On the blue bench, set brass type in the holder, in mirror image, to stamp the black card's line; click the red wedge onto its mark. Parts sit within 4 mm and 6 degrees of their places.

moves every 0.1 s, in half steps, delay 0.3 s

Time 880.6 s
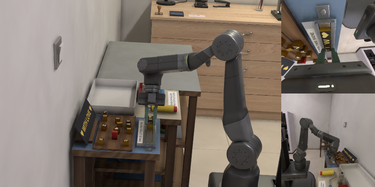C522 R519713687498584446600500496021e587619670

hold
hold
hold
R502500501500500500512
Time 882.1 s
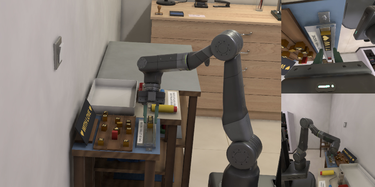C522 R519711689498584445600500496033e587619671

R471478493500532500500
R452490491497550501500
R438496489497566501500
R430498488499578502500
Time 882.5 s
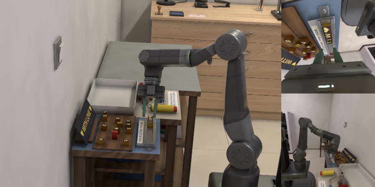C522 R516705688491584446598500482033e590618669

R426500487499584502500
R423500488499586502500
R424498491499586502500
R429500490499584502500
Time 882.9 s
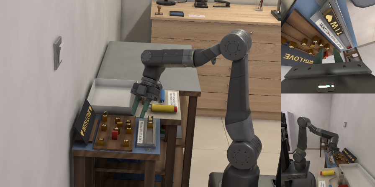C522 R501704686463583458575500434033e594617665

R433500492500580504500
R439502492500572504500
R443504491501566503500
R450506492501558503500
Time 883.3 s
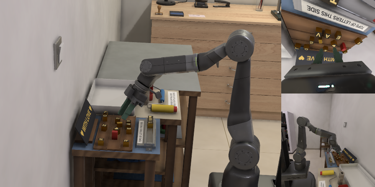C522 R485705684445583487523499403033e596616661

R458510493501548503500
R472510496501536503500
R484508496499522502500
R494504498499510502500
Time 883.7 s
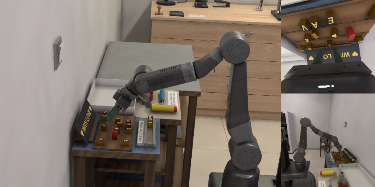C522 R474706683444582512480500402033e588618658

hold
R502500501
hold
hold
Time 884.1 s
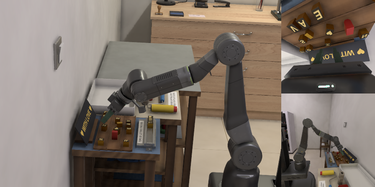C522 R472707682445582517470500404033e585618657

hold
R502508501
R502518501
R500526500
R500528500
R502524501
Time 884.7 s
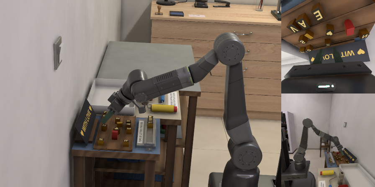C522 R472709683445581517470500404033e584619657

R502516501500500500481
hold
hold
hold
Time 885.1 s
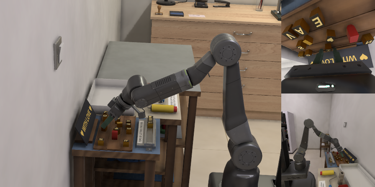C522 R472714683445582517470500404033e582619657

hold
hold
R503496499
R503484499500500500492
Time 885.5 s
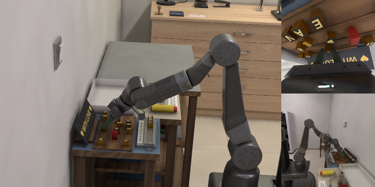C522 R472715683445582517470500404021e582619657

R502468501
R502450501499502502500
R508442501499506502500
R522452500500516500500
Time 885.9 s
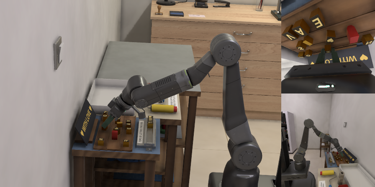C522 R472710683445582517470500405021e583619657

R537470503500530500500
R558486505500548500500
R579494506500562500500
R594498506502574501500
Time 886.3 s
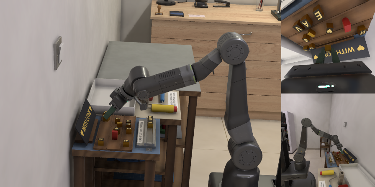C522 R476702683447582524459500409021e590617656

R602500506500582500500
R607500506500586500500
R604502507500584500500
R592508505500574500500
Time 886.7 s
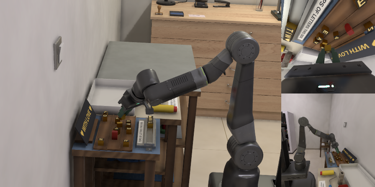C522 R495702684466581547419500442021e598616655

R576516503499560497500
R553522501499542497500
R532524499498526499500
R517518500500512500500
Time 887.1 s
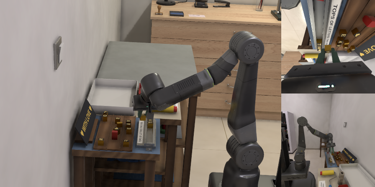C522 R515703685495581558400499491021e600616654

R506512500500504500500
hold
hold
hold
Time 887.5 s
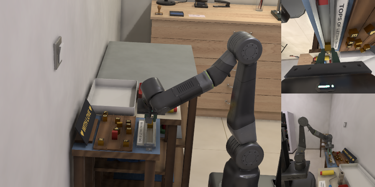C522 R519707685502581558400500504021e598616654

R500508500
R500514500
R503518499
R503518499
R500518500
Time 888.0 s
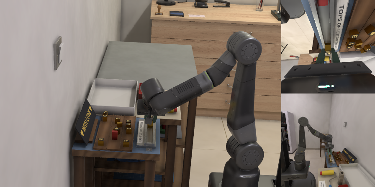C522 R519709685502581558400500504021e597616654

R500514500
R501510503
R500504504
R502502507
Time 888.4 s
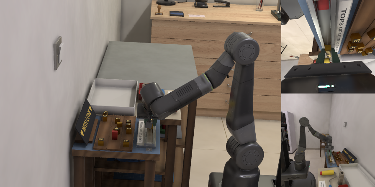C522 R519713685502581558400500504021e595616653

hold
hold
hold
R500500500500502500510
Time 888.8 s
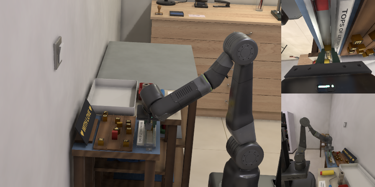C522 R519714686502581558400500504021e595616653

R500500500500502500507
R500500500500500500500
hold
R502500501
hold
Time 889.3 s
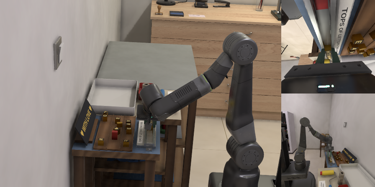C522 R519714686502581558400500504021e594616653

R502492501
R500482500
R499470502
R496460500
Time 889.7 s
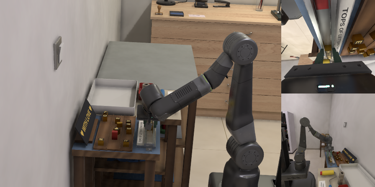C522 R519714686502581558400500504028e595616653

R486460503500496500500
R467472507498490499500
R446486512498486499500
R423496516498480499500
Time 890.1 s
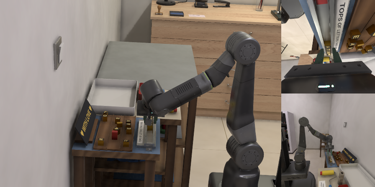C522 R518707686502581558400500504028e598616654

R409502519497476501500
R405506520497474501500
R416510518498478499500
R435512514498484499500
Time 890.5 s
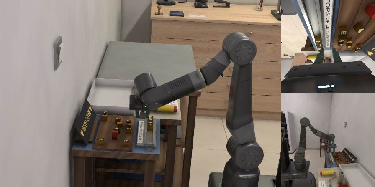C522 R505704689496582556400501491028e589618654

R459510508499488502500
R480508503
R493502502
R499500502500498500500
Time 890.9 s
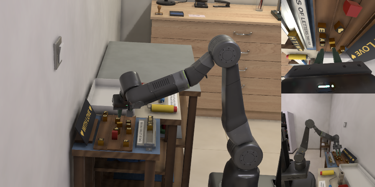C522 R489707693488583554403501477028e578620654

hold
hold
hold
R501508498
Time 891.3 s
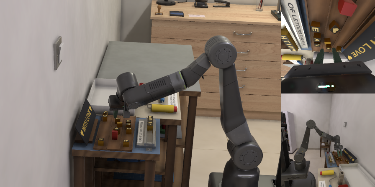C522 R487708693486583554403500475028e578621654

R501518498
R500526500
R502528501
R502524501
R503514499
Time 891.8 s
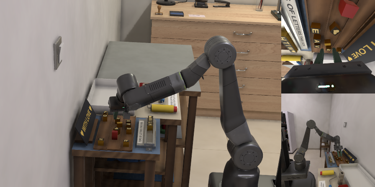C522 R487710693486583554403500475028e576621654

R503506499
hold
hold
R502500501499500502486
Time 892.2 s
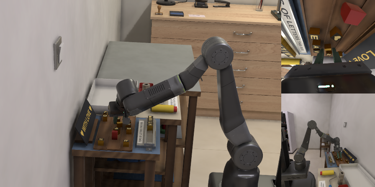C522 R487715693486583554403500475028e574622654

hold
R502498501
hold
hold
hold
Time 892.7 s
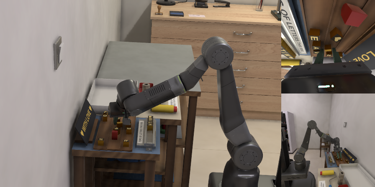C522 R487715693486583553403499475028e575622654

R500496500
R500484500500502500492
R503468499
R505450498
R512442496500502500500
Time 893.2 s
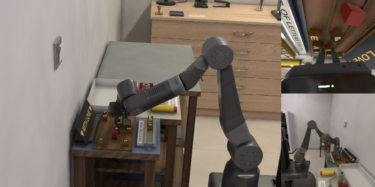C522 R487715693486583553403500475021e575622654

R530452490500506500500
R551470483500512500500
R579486472500520500500
R600496463500526500500
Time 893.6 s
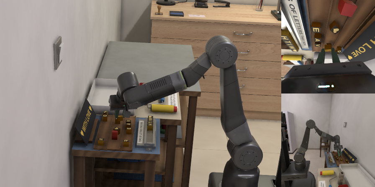C522 R488705692487583553403500477021e581620654

R604506462501528498500
R594516467499526497500
R567522474498518499500
R542522484500512500500
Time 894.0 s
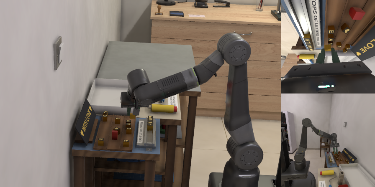C522 R506702686495583555400499492021e594616654

R522518493
R508512497
R503506499
hold
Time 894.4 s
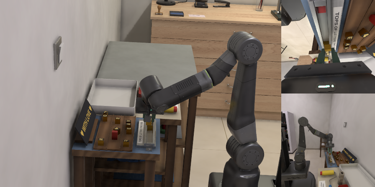C522 R519706681502583555400500504021e598616654

hold
hold
hold
R500506500
R500514500
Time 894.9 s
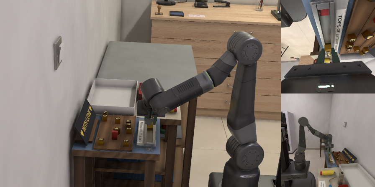C522 R519708681502583555400500504021e598616654

R500518500
R502518501
R502518501
R500514500
R500510500
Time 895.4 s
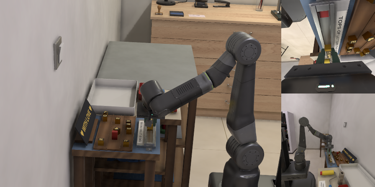C522 R519711681502583555400500504021e596616653

R502506501
hold
hold
hold
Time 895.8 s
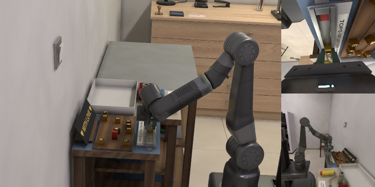C522 R519714681502583555400500504021e595616653

R500500500500500500510
R500500500500500500508
hold
hold
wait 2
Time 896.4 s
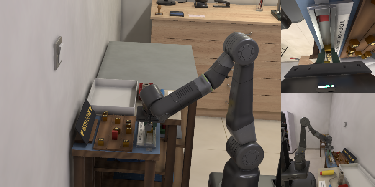C522 R519714681502583555400500504029e595616653

R502492501
R502482501
R499470502
R494460504500496500500
R480460514500484500497
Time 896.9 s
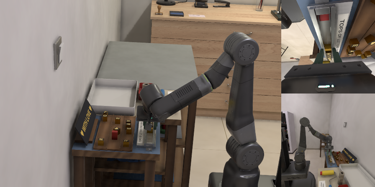C522 R519712681502583555400500504029e596616653

R460472528502468501500
R436486546502450501500
R410494562504430501500
R396498572504418501500
